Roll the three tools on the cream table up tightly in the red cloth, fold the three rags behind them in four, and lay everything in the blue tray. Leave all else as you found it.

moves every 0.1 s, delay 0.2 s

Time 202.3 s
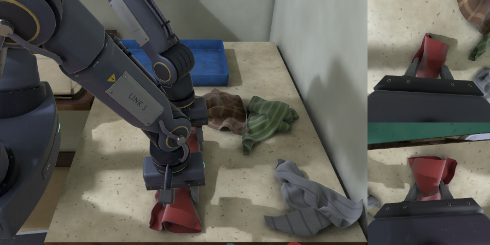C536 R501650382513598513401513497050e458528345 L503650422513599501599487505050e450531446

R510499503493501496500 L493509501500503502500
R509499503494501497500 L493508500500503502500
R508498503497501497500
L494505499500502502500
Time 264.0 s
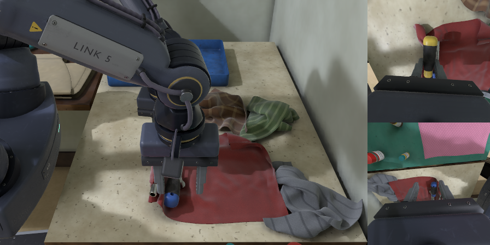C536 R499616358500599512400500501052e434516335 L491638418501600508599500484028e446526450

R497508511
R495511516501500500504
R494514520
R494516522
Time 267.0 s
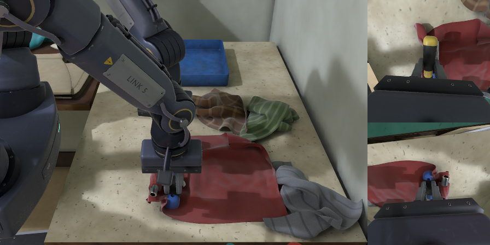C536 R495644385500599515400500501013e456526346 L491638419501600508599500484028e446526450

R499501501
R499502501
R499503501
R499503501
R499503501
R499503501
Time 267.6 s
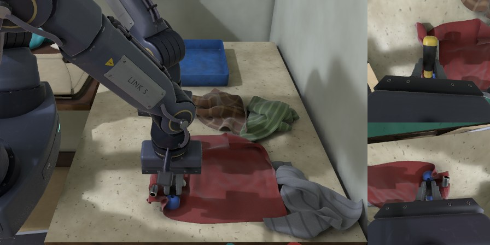C536 R495645386500599515400500501013e456526346 L491638419501600508599500484028e446526450

R499504501
R499504501
R499504501
hold
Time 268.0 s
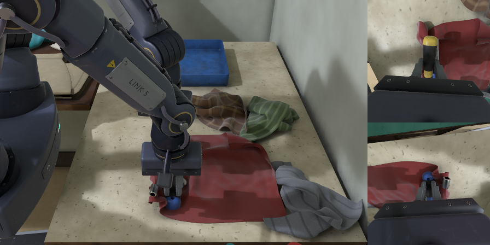C536 R495646386501599515400501501013e457527347 L491638419501600508599500484028e446526450

hold
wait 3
R498505501
L499499503
R498504501 L499499505
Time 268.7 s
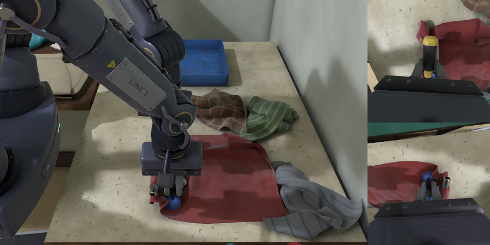C536 R495646386501599515400500501013e457527347 L491638419501600508599500484028e446526450

L500500507
L500500507
L499500507
L499499507
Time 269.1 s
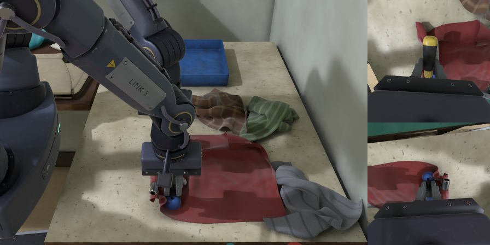C536 R495646386501599515400501501013e457527347 L491638420501600508599500484028e446526451

L499499507
L500500507
L500500507
L500500507
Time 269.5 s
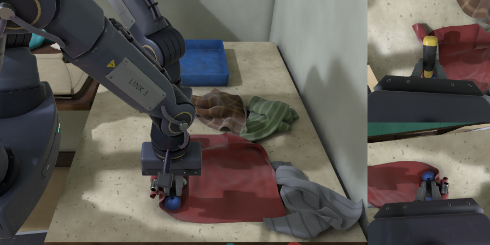C536 R495646386501599515400501501013e457527347 L491638423501600508599500483028e446525453

L499499506
L499499507
L500499507
L500500507
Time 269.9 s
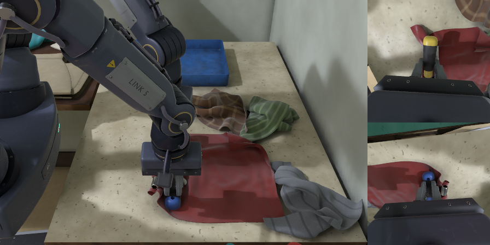C536 R495646386501599515400501501013e457527347 L491639425501600508599500483028e446525454

L499500507
L499500508
L499499508
L500499508
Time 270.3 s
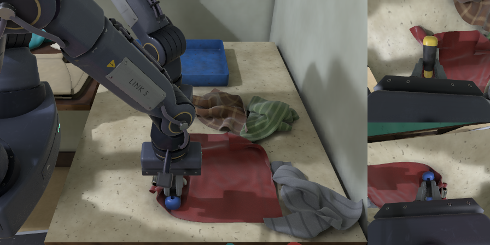C536 R495646386501599515400501501013e457527347 L491639427501600508599500483028e446525456

R499505500500500501500 L500499507
L500500508
L499500508
R498505501500500500500 L499500508
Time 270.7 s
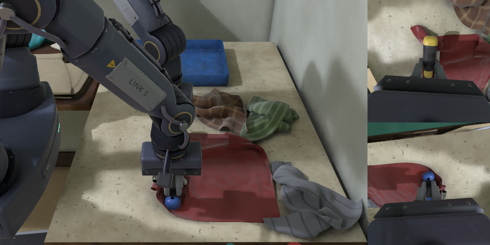C536 R495646386500599515400500501013e457527347 L492640430501600508599500483028e446525457

hold
R498504500
hold
R498505500
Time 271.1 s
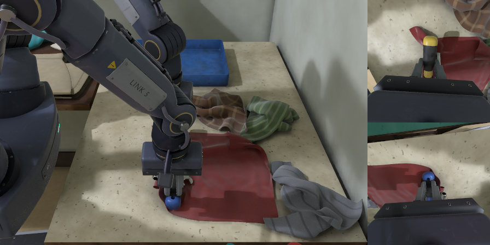C536 R495646386500599515400500501013e457527346 L492640432501600508599500483028e446525458

hold
hold
hold
hold
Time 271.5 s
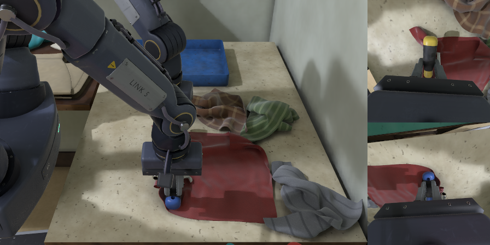C536 R495646386500599515400500501013e457527346 L492640432501600508599500483028e446525458

R498507500
R498508501
hold
R498509500
R498509500
hold
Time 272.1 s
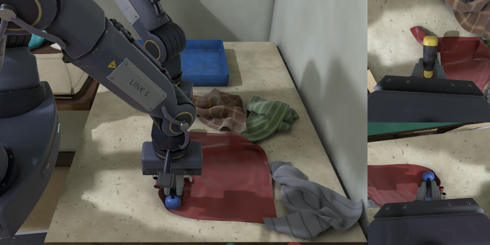C536 R495646386500599515400500501013e457527347 L492640432501600508599500483028e446525458

hold
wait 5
L499499503
L499499505
L498499507
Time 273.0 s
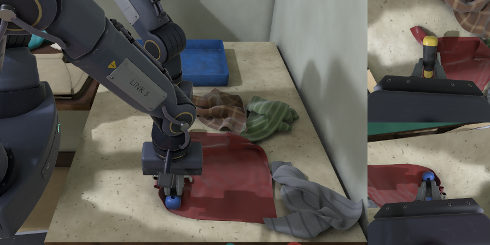C536 R495646386500599515400500501013e457527347 L492640432501600508599500483028e446525458

L498499505
L498499504
L499499505
L499499505
